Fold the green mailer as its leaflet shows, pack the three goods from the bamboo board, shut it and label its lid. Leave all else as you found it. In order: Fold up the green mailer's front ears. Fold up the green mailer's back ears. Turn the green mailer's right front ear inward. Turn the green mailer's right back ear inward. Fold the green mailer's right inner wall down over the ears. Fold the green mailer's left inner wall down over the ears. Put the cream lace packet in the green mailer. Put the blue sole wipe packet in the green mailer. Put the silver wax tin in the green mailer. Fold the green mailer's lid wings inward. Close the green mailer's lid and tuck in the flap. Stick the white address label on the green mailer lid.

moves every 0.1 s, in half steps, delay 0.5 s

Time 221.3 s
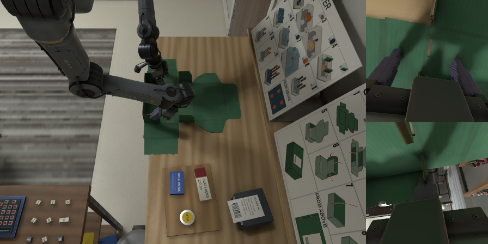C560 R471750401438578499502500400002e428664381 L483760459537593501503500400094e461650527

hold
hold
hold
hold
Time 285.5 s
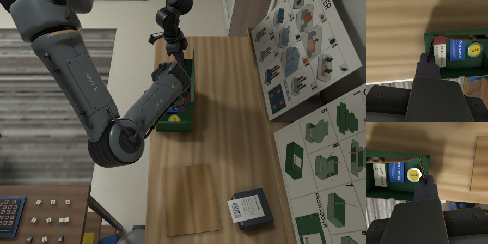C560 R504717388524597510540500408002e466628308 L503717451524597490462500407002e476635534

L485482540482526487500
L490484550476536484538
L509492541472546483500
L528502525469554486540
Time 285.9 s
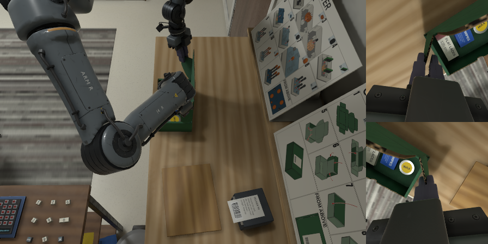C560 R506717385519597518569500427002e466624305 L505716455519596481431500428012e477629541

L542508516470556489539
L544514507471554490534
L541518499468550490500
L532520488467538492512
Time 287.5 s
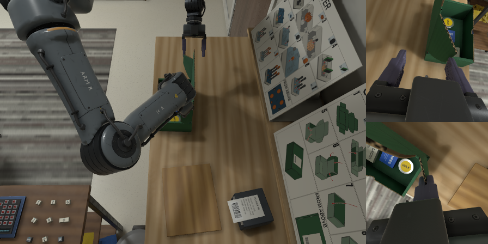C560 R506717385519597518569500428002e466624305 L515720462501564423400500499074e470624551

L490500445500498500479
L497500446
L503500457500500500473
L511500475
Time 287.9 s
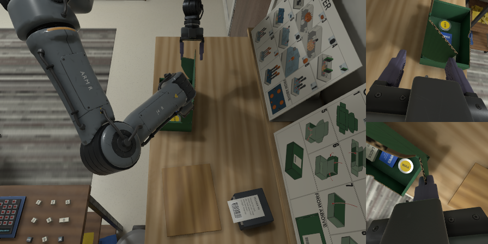C560 R506717385519597518569500427002e466624305 L512720454500564423400500500074e471626548

R500500503500500500500 L513500485500500500471
L514500494
L510500498500500500491
L507500501500500500494
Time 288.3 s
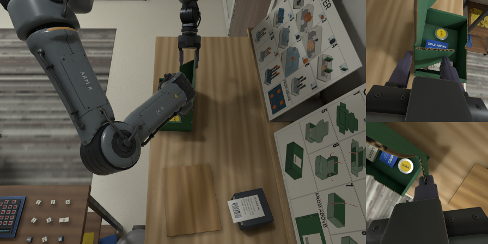C560 R506717385519597518569500427002e466624305 L510720443500564423400500500046e473629543

L504500501500500500495
hold
L504500501501498499508
hold
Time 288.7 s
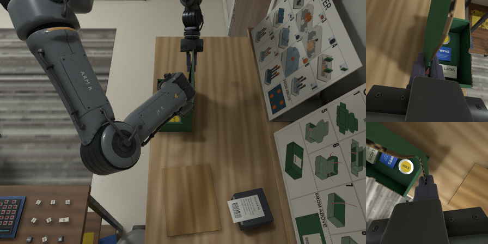C560 R506717385519597518569500427002e466624305 L513720440500564423400500500010e475630541

hold
hold
L497500500499498499511
L493500502
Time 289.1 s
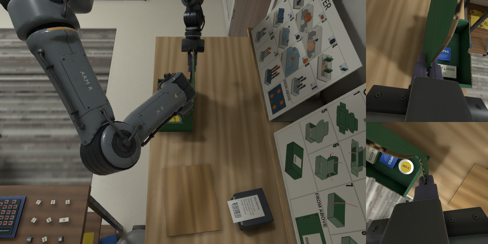C560 R506717385519597518569500427002e466624305 L513720440499564423400499501013e476630541

L486502504500500500522
L480504504
L476506506500500500531
L476508508
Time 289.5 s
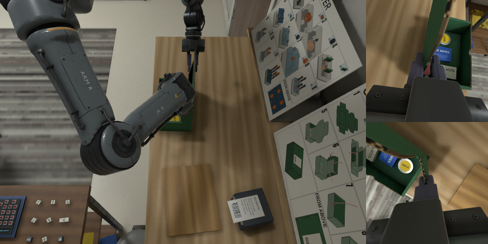C560 R506717385519597518569500427002e466624305 L514720440500564423400500500028e475630541

L481506510500500500520
L486504506
L492504503
L496502502
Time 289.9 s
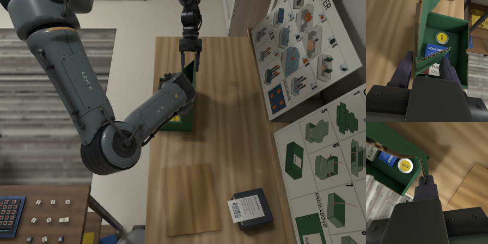C560 R506717385519597518569500427002e466624305 L510721441500564423400500500056e474630543

L499500501500500500477
L500500500
hold
hold
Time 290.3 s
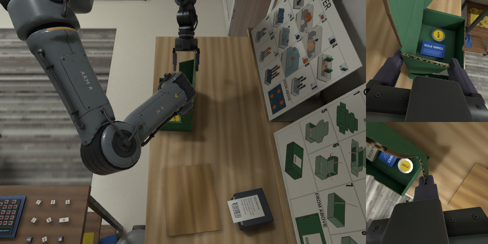C560 R506717385519597518569500427002e466624305 L506722443500564423400500500084e471630545

hold
hold
R500500500500500500510
R500498500500498500507
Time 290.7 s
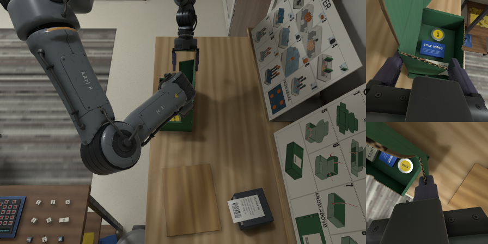C560 R506717385519597518569500427002e466624305 L506722443500564423400500500083e471630545

R498498496500496500521 L500500500500500500490
R498494493501494499500
R493490478508486494537 L500500500
R486482458518474486500
R492482452526462483527
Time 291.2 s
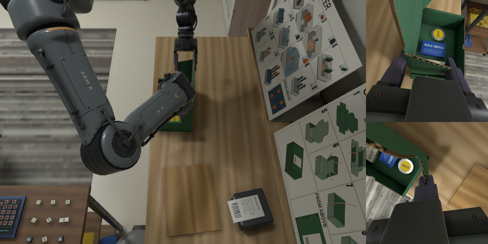C560 R506717385519597518569500428002e466624305 L506722443500564423400500500068e471630545

R511490461530452484500
R530502476530448487507
R540510485529444488500e520494505
R544514493531446490510
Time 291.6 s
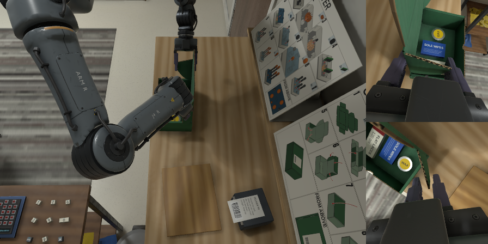C560 R504714380521594526577501437037e460618298 L506722443500564424400500500068e471630545

R543518500532450491500
R529520513532462494507
R518520524530480497500
R508516524520494499500
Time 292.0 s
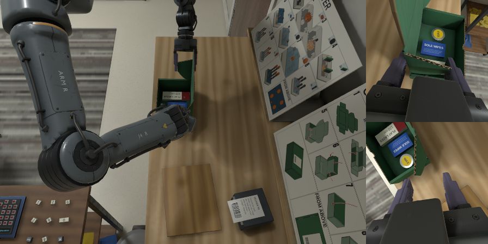C560 R509714374513583554596502472057e457611294 L506722443500564423400500500068e471630545

R501508511508500500500
R500500500
R501498499500500500500
R500500500
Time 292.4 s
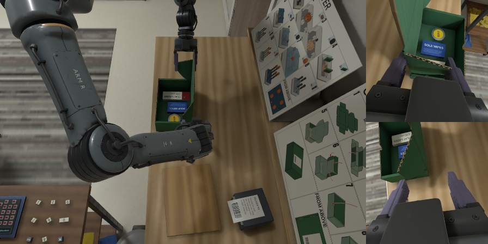C560 R516719376499567574600500501074e466618301 L506722443500564423400500500068e471630545

hold
R496502504
R489502515500502500500
R480502528
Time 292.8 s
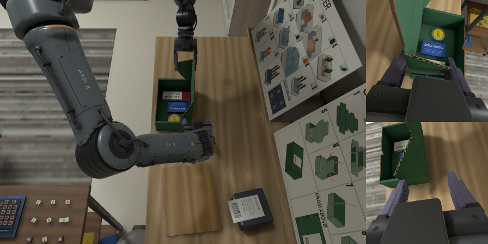C560 R516719378499564577600500501074e466620303 L506722443500564423400500500068e471630545

R474504538500502500500
R476502548500502500496
R480502552
R489500554500500500480
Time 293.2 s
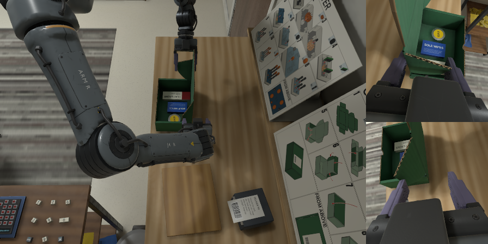C560 R515720379500564577600500500074e465620302 L506722443500564423400500500068e471630545

R497500554
R505500545501500499465
R512500529
R515500513500502500470
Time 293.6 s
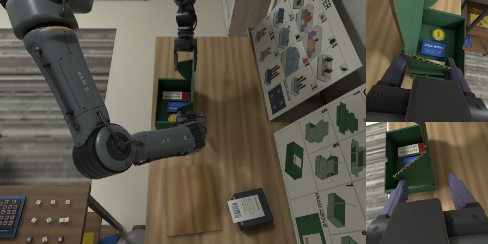C560 R510720389500565576600500499074e464623303 L506722443500564423400500500068e471630545

R513500506
R510500504500500500480
R508500500
R508500500
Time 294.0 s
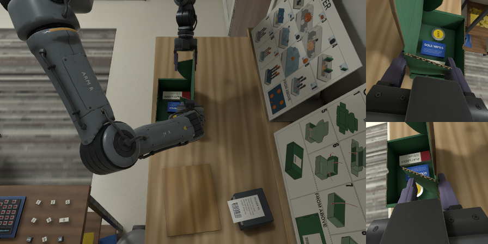C560 R511720398500564577600500500033e466626307 L506722443500564423400500500068e471630545

hold
hold
hold
R506500500500502497510
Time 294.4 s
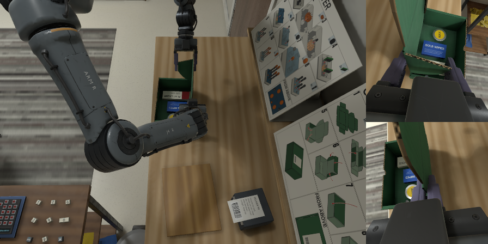C560 R512720399500564577600501500008e468627308 L506722443501564424400501500068e471630545

R506500500500502497508
hold
hold
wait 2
R497500500500502500511
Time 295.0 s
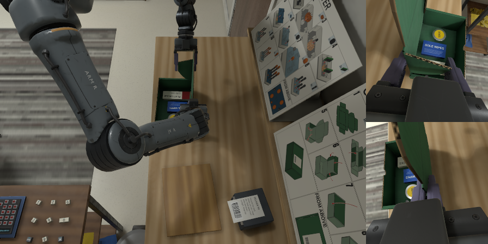C560 R513720399499564577600501501008e468627308 L506722443501564424400501500068e471630545

R494500497
R488500489500502500530
R486500477
R489500458499500499521
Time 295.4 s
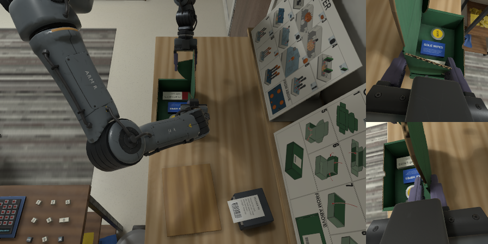C560 R513720399500564577600500500016e468627308 L506722443500564423400500500068e471630545

R497496444496500499500
R512486438489500501506
R532472446482500500500e512460481
R555456466477500498500
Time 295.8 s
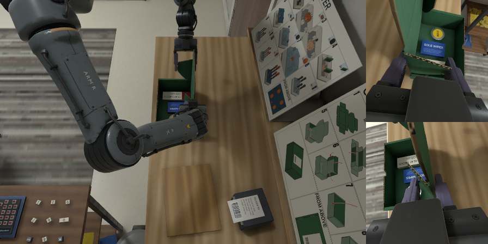C560 R512720397501564576600500499044e466626306 L506722443500564423400500500068e471630545

R567442491477502496500
R561436522476502494500
R541434553476502494500
R524440575478502494500
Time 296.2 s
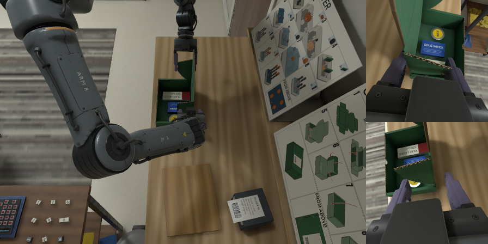C560 R513718385501569572600500499064e465619301 L506722443500564423400500500068e471630545

R511450587477502496500
R505458596477502496500
R500466602477502493500e575506575
R495476590480502495500e570504578
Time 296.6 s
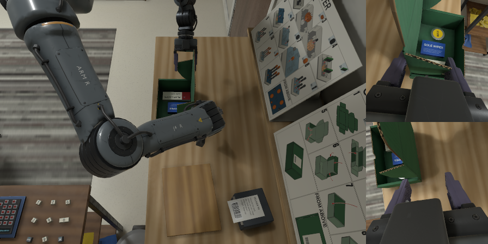C560 R526705386505581559600496498064e473614303 L506722443500564423400500500068e471630545

R497482570484502497500e556502569
R498490541490502496500
R498494517496500499500
hold
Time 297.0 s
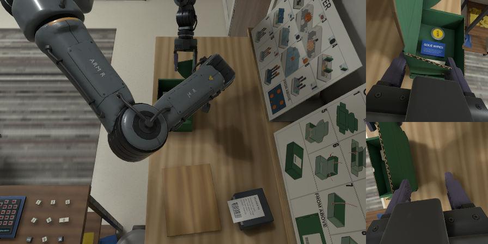C560 R528694406509589544600491497064e487615316 L506722443500564423400500500068e471630545

R500500500
hold
R493502502
R480502504500496503500
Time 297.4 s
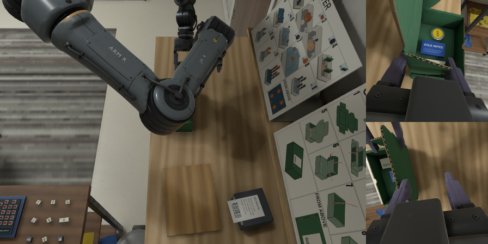C560 R527691419513593534599487497064e495615326 L506722443500564424400500500068e471630545

R466508505500494506500
R453516504500496506500
R448528502499498507500
R449542500499498510500
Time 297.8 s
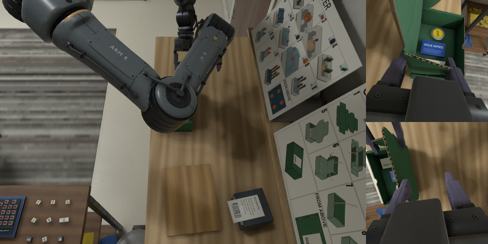C560 R527691419512593534599488497064e495615326 L506722443500564424400500500068e471630545

R457552500499498510497
R464560498498498509500
R476562497499498507479
R486556495
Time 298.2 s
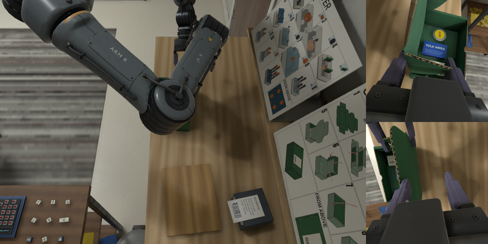C560 R518693420507594534600492500063e493618326 L506722443501564423400502500068e471631545

R494544495499498501476 L500498500500500503510
R504528496 L500500500499500501505
R503516497499500499500 L500500500500500500515
hold
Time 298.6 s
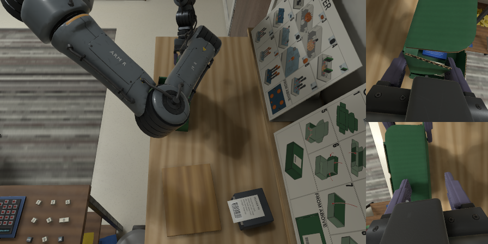C560 R511704421500594535600500501060e491623327 L506722443501564423400501500068e471631545

hold
hold
hold
hold
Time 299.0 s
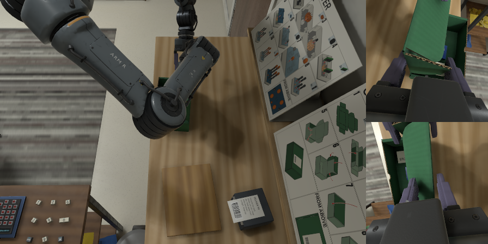C560 R510710420498594535600501502037e489625328 L506722443500564423400500500068e471631545

L499500501
L499500504
L499500516500498500500
L499500537
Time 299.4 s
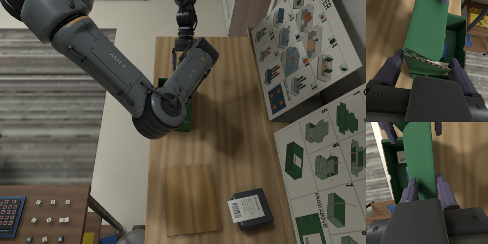C560 R510711420499594534600500502036e489626328 L506722443500565424400500500083e471630545

L493516547508496500497e491484519
L481540539523496502500
L472560523536498502491
L464576508545500500500
R499504499500500497500 L463574499547500499496
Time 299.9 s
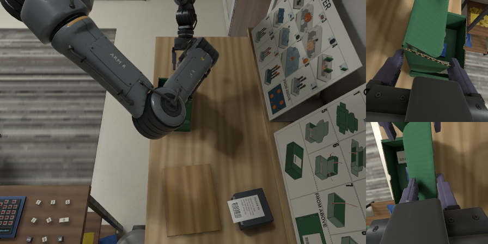C560 R510711420499594534600500502036e489626328 L506722447501565424400500499083e469629547

R490506499501500493500 L468562493538500499500
R477512498499500486500 L481544494526500501500
R466516499499500477500 L493524496
R457520500501500472497 L497516503
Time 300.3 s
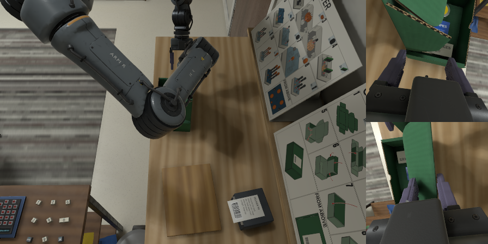C560 R510711420499594534600500502036e489626328 L500735453501582442400500498074e471631544

R453524498503500470509e457520470
R456526498501500469500e457520473 L497514503503500497500
R459530498500502470500e459520480
R457534497500502470500
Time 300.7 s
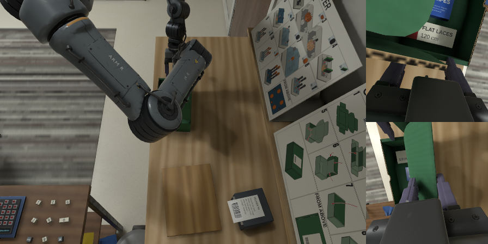C560 R505712420508594534599490503037e485627325 L496744451500591459400499498071e474635537

R461536495500500470500
R466538493499500475500
R470542492497502476500
R475542491497502479500
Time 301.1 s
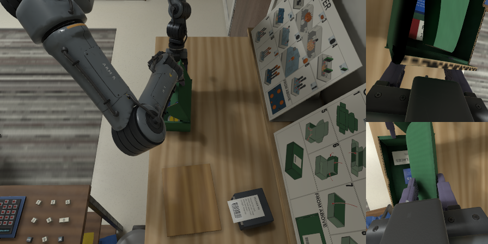C560 R496717420529589536595468502035e476632319 L496744451499591458400498498070e474635537

R480538493498500485500
R487536494498500490500
R490538493500502494500e491520522
R491534495e495514517
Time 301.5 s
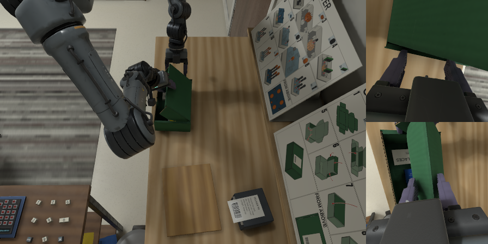C560 R488725420546581536587450502038e472638323 L496744451499591458400498498070e474635537

R493528493499502501500
R493522493498502509504
R491514495498500517500
R488508495499500526512
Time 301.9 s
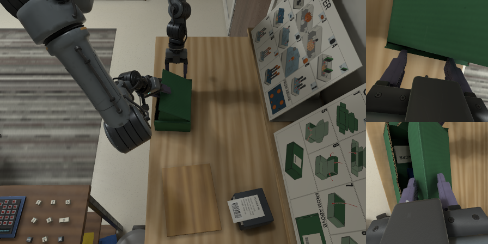C560 R484733420553577536582443502038e469644328 L496744451499591458400498498070e474635537

R486508495499500537500
R487506496500500543512
R490506496497500543500
R490510496496500537500 L497506506
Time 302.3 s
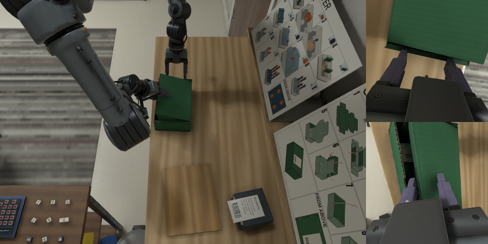C560 R483737420550579536584446502038e468645329 L496744451499591458400498498070e474635537

R491516495499500528500 L496490510
R494520497500500518500 L498468520
R496520499499500510500 L505442531503500497500e501460541
R497518500 L505434542504500498500e501452547
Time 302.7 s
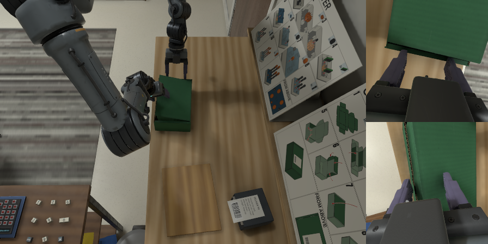C560 R480738420524591535597474502059e470641324 L496744451499591458400498498070e474635537

R500514500500500503500 L504434547504500501500
R499510501 L502446540503500500500
L503466527
R500504500 L499486513501500501500
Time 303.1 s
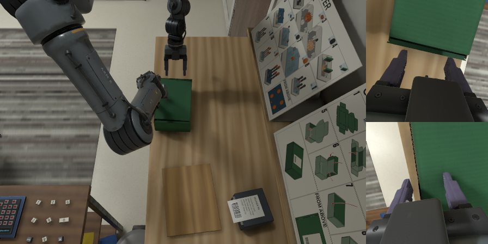C560 R479742419510593535599488502059e471641325 L496737456501592460400500498070e473631542

hold
L500500500
hold
hold
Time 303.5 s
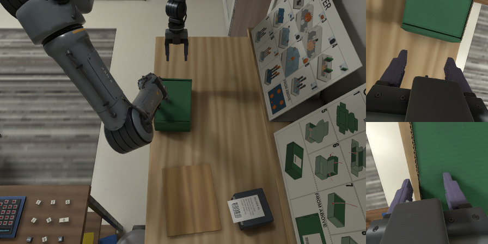C560 R479743419510593535599489502059e471642326 L497725464501593462400501498070e471622551

R497492503499502501500e507496501
R499478501500506500500e505492494 L500498500500500500494
R507462490500508497500 L501490493
R515456468498506493495 L502480486503502500482
R530460436499502486500 L504464474508504500500
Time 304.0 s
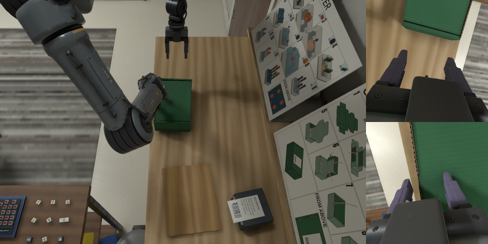C560 R479743419510593535599489502058e471642326 L497724465501593463400500498070e472622551

R543468413500498482500 L508450467508502500469
R547470400499498480500 L506444463508502500500
R547470400499498480496 L505444464511504499480
R550470399497496479500e470436438 L506444463511504499500
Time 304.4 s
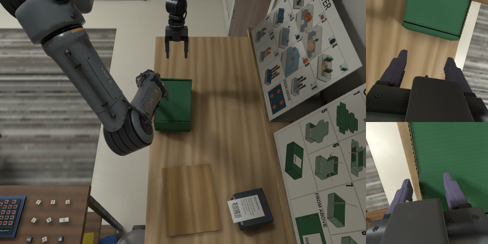C560 R480736416513593533599487498058e471638321 L497722464500593464400500498070e473621551

R551470398497496479500e469436445 L506444463510502501487e551482455
R548470401499496480500e460440451 L505442464510502501500e554478452
R545472401499496480496e458444457 L505444464510504501486
R547470400499496477500e460446464 L505446464510504501500e552472445
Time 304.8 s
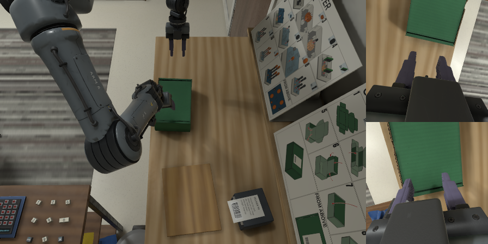C560 R490729395526591533596473499049e464625305 L498710456500596470400501501026e481620545

R548468398499498477500 L507452468510502501500e554456446
R548470398499498480500 L505468480e539458462
R548470401499496480496 L501484490504500501500e523472480
R547470402497496479500
